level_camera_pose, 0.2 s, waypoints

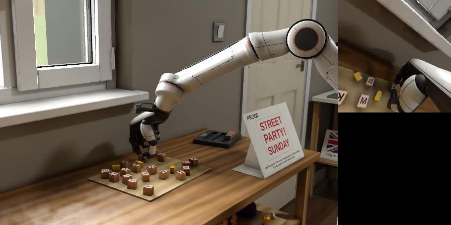R -86 446 1312, -1 100 0, -58 -1 82, 6, tips 24 47 155, 25 86 157, 9 62 105, -14 57 94, -30 56 84. Base. Camera 1218, 0 21 98, 100 -1 0
R479612578499600500442499582006t500500500i500500500m500500500r500500500l500500500 B500500500

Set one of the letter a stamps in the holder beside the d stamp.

R479612578501600500442500582000t501505497i501494497m500499497r500500497l500500497
